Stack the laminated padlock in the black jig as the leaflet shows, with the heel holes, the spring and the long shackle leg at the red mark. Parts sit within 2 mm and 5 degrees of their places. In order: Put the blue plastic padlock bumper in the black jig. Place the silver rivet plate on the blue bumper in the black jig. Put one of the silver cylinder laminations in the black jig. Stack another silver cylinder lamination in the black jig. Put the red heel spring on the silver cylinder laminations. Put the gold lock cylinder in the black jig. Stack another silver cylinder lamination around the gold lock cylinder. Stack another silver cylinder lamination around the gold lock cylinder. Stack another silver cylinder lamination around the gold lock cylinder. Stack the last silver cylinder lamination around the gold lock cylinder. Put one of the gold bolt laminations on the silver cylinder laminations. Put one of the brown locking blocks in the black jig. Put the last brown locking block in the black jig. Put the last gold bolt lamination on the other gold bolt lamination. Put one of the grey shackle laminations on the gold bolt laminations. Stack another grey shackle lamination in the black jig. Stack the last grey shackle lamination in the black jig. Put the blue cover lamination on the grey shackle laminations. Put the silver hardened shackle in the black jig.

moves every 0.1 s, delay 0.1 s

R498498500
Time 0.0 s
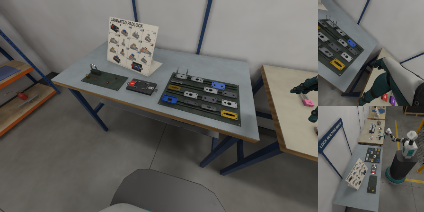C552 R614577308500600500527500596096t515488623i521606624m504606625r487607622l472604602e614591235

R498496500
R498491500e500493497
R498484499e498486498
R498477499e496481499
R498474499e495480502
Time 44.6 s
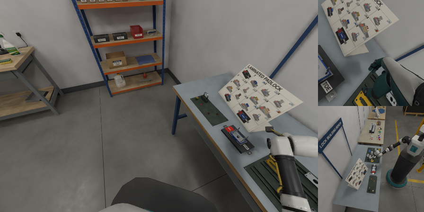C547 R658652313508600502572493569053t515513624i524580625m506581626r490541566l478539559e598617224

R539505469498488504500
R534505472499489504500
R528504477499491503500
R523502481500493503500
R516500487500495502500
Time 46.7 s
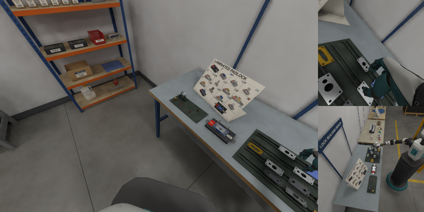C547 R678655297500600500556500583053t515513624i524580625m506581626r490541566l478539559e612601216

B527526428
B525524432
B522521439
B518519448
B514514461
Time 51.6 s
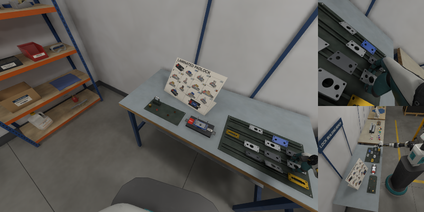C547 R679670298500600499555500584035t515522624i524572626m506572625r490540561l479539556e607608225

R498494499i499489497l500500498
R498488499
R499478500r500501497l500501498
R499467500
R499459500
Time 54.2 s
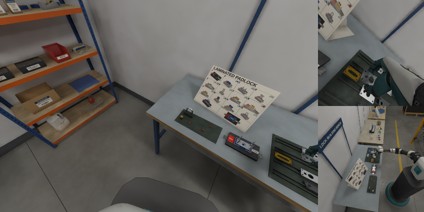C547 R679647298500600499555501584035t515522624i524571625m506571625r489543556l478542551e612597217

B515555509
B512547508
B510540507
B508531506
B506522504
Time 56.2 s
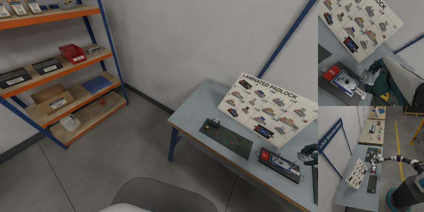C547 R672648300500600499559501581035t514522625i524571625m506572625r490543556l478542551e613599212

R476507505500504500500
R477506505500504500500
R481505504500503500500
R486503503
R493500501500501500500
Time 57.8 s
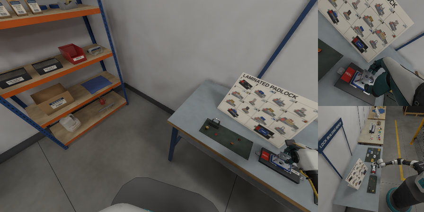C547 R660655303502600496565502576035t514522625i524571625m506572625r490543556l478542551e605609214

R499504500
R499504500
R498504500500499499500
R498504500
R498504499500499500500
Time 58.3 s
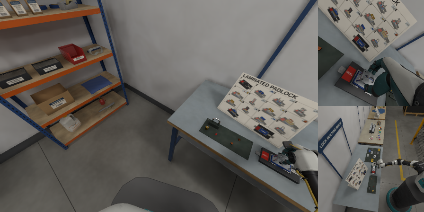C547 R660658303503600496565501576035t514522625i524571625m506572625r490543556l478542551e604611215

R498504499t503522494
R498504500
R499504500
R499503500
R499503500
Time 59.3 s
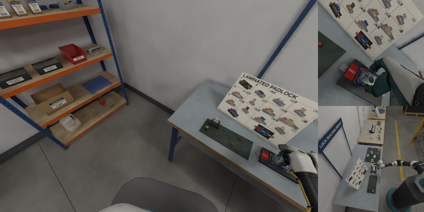C547 R660664302502600496564501577035t515522624i524571625m506572625r490543556l478542551e601614216

R499504500
hold
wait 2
Rt501512497i499494499m500494498
R499497500t500501500i500499500m500499500
R499496500t500498500i500502500m500502500
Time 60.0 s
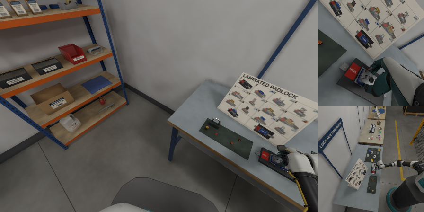C547 R660665303502600497564501577035t515522624i524572625m506572625r490543556l478542551e601614217

R499496500t500497500i500504500m500504500
R499496500t500492500i500509500m500509500r500499502l500499501
R499495499t500493500i500507500m500507500r500498503l500499503
R499492500t500496500i500504500r500498507l500499504
R499487500r500500504l501498506
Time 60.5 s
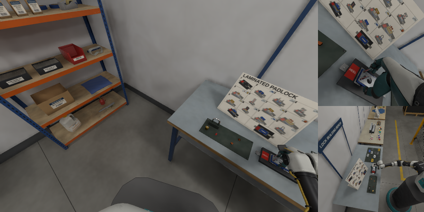C547 R660664302502600496564501577052t515513625i524580625m506580626r490542558l478541553e602613216

R499478500r500500503
R499471500r500500502l501500502
R499468500r500500502l500500502
R498468500r500500502
R498475500
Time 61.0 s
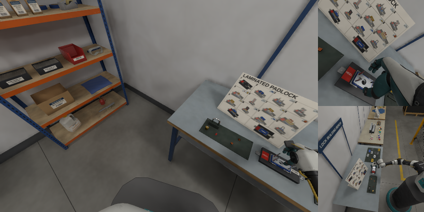C547 R660653303502600497564501577053t515513625i524581625m506581626r490541564l478540558e606608214

R499483500r500499501l501500501
R499491500r500499501
hold
hold
R499498500
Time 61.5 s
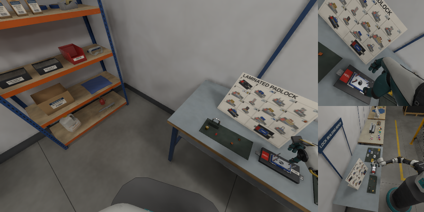C547 R660646303502600496564501577053t515513625i524581625m506581626r490540566l479539560e610604212

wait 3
Rt500498500i499504501m500495498
Rt500490501i497512501m499481488
Rt500481500i494519500m499469471
Rt500479498i494519497m500471459
Ri495511497m501486466
Rt500493498m501495481
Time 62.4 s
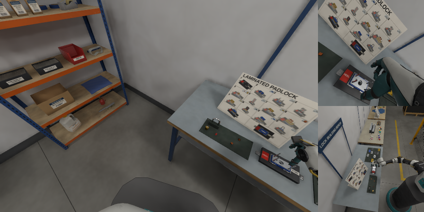C547 R660646303502600496564501577065t515495625i518602625m505548595r490540566l479539560e610604212

Rm501499492
Rm500499497
hold
Rt500506502i499497501
R497498502t500518502i499488501
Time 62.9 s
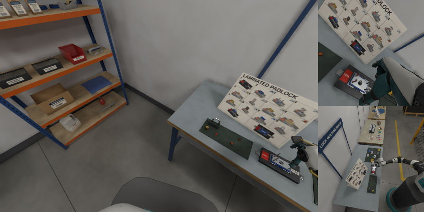C547 R660646303502600496564501577068t515489623i515601625m506543575r490540566l479539560e610604212

R493498504500499500500t500516501i500489500
R488499507500497500500t500511500i500492499
R483501510500496500500t500509499i500492499
R476502515500495500500t500512500i500489500
R471502518500494500500t500512500i500488500
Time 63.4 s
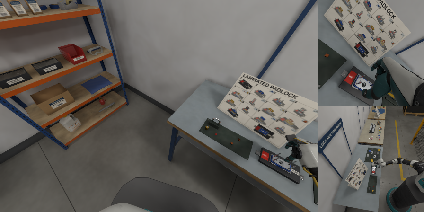C547 R653647307502600497560501580037t515511624i515583625m506543575r490540566l479539560e606609215

R465504522500492501500t500510500i500488500
R461505525500491501500t500509500i500488500
R457505528501491501500t500508500i500489500
R456504529501491500500t500508500i500494500
R455505529500490500500t500504500i500497500
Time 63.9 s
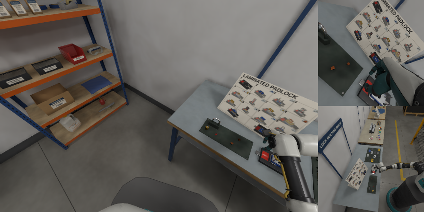C547 R634650320502600498547501588014t515526625i515566626m506543574r490540566l479539560e592622228

R454505529500490501500t500501499i500497499
R454505529501490501500t501505498i501492498m500500498r500500499l500500499
R455505528501490501500t500501500i500499500m500501500r500500501l500499500
R456505527501490500500i499502501r500500501
R458505526501491500500i499504501m500500501
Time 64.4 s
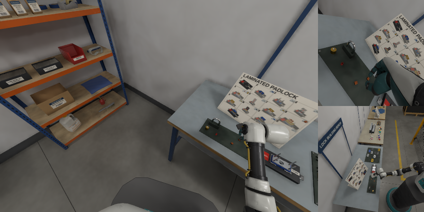C547 R611653335501600499531501595010t515529624i515563625m506544574r490540566l479539560e572629244

R462508524500492501500
R466512521500493501500
R473517516501494500500
R479520512501495500500
R485519508
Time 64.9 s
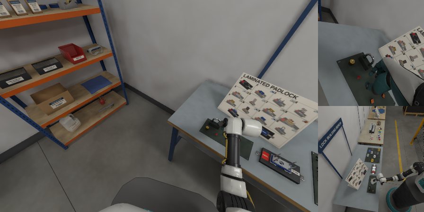C547 R595661345500600499519501598011t515528624i515565626m506544574r490540566l479539560e559630252

R490514505501498500500
R494508503
hold
hold
R499498499
hold
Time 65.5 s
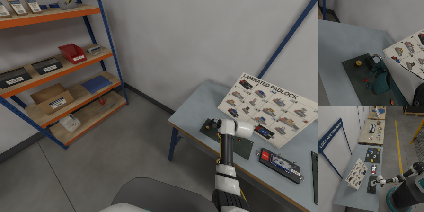C547 R593665347500600500517500599011t515528624i515565626m506544574r490540566l479539560e556630252

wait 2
R499501499
R499503498
R499506498
R499507498
R499507498
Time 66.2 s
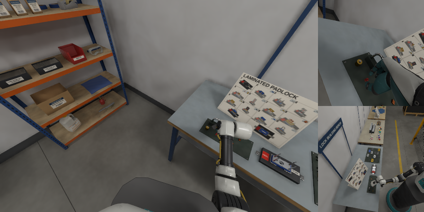C547 R593668346500600500517500599011t515528624i515565626m506544574r490540566l479539560e556630252

R499505498
R499502499
hold
hold
Rt500506500i501495500
hold
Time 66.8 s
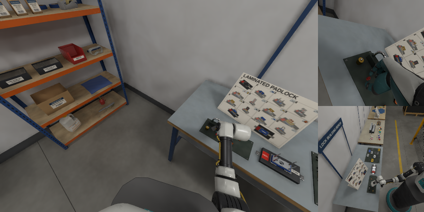C547 R593670346500600500517500599009t515530624i515564626m506544574r490540566l479539560e556631251

Rt500505500i500494500
Rt500504500i500494500
Rt500504500i500494500
Rt500504500i501494500
Rt501503499i501495498r500500499
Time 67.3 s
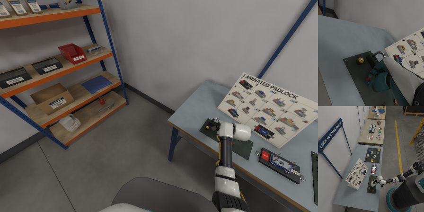C547 R593670346500600500517500599000t515535625i516557627m506543574r490540566l479539560e556631251

Rt500506498i501493497m500500497r500500497l501501498
Rl501500497
Rt500509498i501492498m500500497r500500497l501500497
Rt501508498m500500497r500500497l500500497
Rm500500497r500500497
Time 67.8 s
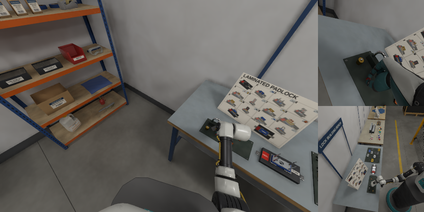C547 R593670346500600500517500599000t514536625i516556626m506544571r490540563l479539557e556631251

hold
Rm500500497r500501498l500501499
hold
hold
R499497499
R500492499499501500500
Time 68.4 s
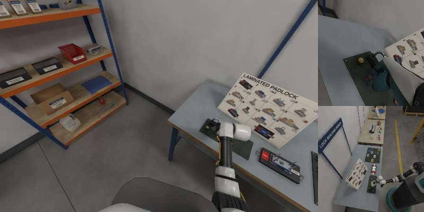C547 R593670346500600500517500599000t515536625i516556626m506544566r490541559l478540554e556631251

R502485498499503500500
R506476496500506499500
R510472492500510499500
R515472489500515500500
R520475486500520500500
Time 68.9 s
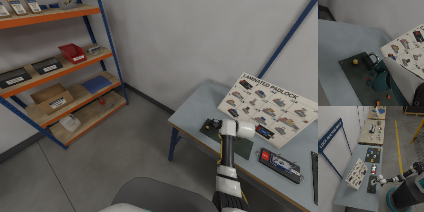C547 R596662344501600500525500597000t515536625i516556626m506544566r490541559l478540554e557631251

R525482482500524499500
R530488479500529499500
R534492477499533499500
R536493477500534499500
R538493475500536499500
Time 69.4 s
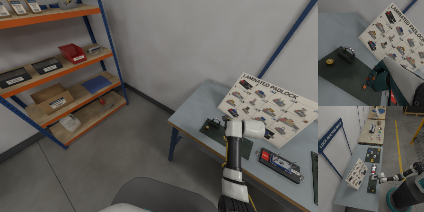C547 R612654334501600499570500571000t515536625i516556626m506544566r490541559l478540554e563631248

R538493475499536499500
R538492475499536498500
R538492475500536498500
R538493475500536498500
R538492475500536499500
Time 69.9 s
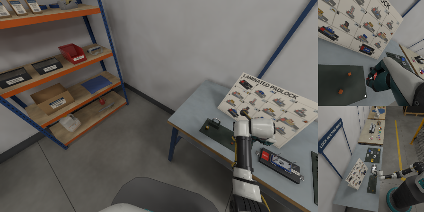C547 R632651321502600499599498515000t515536625i516556626m506544566r490541559l478540554e573627249

R537493475500535499500t502508498r500501499l500501499
R535494476500534499500
R531497478499531499500
R527500482499526499500
R521505485500521499500
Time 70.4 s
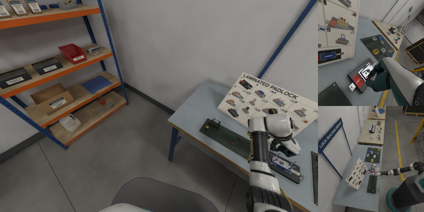C547 R650649309502600498590497457000t515536625i516556626m506544566r490542559l478541553e584618255

R517508487500517498500
R511508490500512499500
R507506494500508499500
R503502497
hold
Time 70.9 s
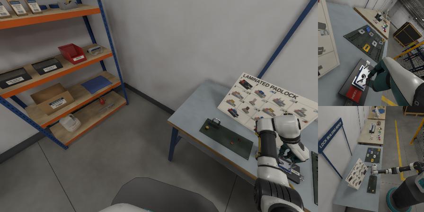C547 R658654304503600497577496436000t515536625i516556626m506544566r490542559l478541553e587615258

R499498499500500500500
hold
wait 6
R499501499
R499504500
R498508500
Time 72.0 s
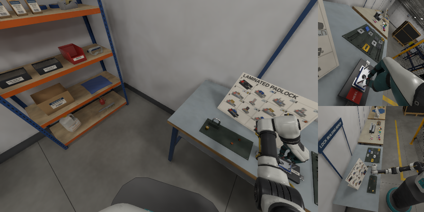C547 R658654304503600497577496436000t515536625i516556626m506544566r490542559l478541553e587615258

R498511500
R498513499
R498513499
R499510499
R499506499
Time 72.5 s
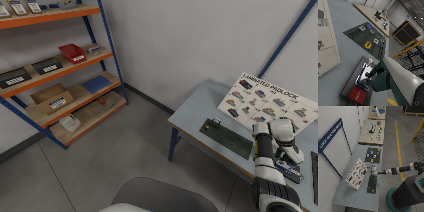C547 R658661304503600497577496436000t515536625i516556626m506544566r490542559l478541553e586615258

R499503500
R498501500
R498500499
R499501499
hold
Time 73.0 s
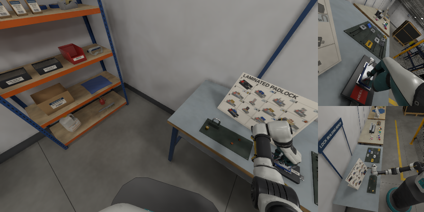C547 R658664304503600497577496436000t515536625i516556626m506544566r490542559l478541553e585615259

hold
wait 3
Rt501504499i501496499
Rt501500500i500499500
R499499499t500498500i500502500
Rt500496500i500504500
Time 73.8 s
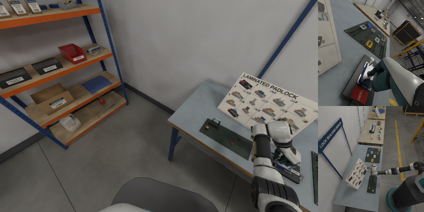C547 R658664304503600497577496436000t516535625i516557627m506544566r490542559l478541553e585615259

Rt500493500i499508499m500500502r500500502l500500501
Rt499493500i499506499m500500505r500500503l501498503
Rt499494499i499503499m500500505r500500504
Rt500501500m500500505l500500502
Rt500503500i500499500m500500502r500500502l500500502
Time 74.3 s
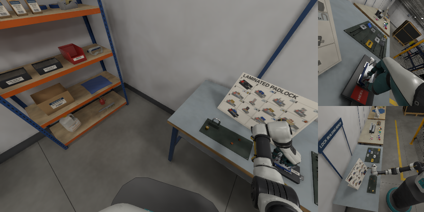C547 R658664304503600497577496436011t515528624i515563625m506543571r490542562l479539556e585615259

R498497499m500500502r500500502
R498496499t500502500l500500502
R499495499
R499492499r500499501l500500501
R499489499
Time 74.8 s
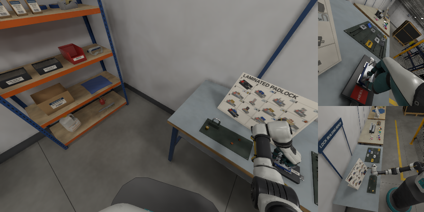C547 R658664304503600497577496436007t515531625i515562625m506543574r490542564l478540559e585615259

R499483499r500499501
R499475499
R498470500
R498469499
R499472499
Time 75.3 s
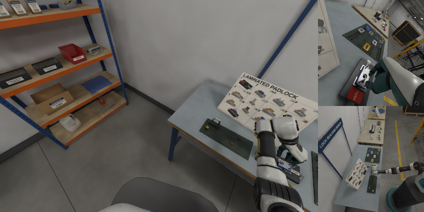C547 R658653304503600497577496436007t515531625i515562625m506543574r490540566l478539559e587615258

R499478499
R499487500
R499494500
hold
R498498499
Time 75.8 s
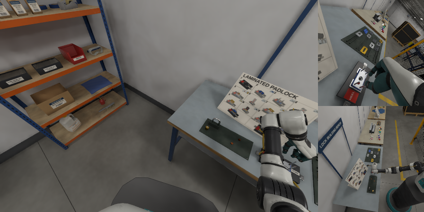C547 R658646304503600497577496436007t515531625i515562625m506543574r490540566l478539559e588613258

hold
Rt500495500i500505500
R497498501501498500500t500491500i500508500
R494498503500494500500
R490499505500489500500
R486500507500485500500
R482501510500480500500
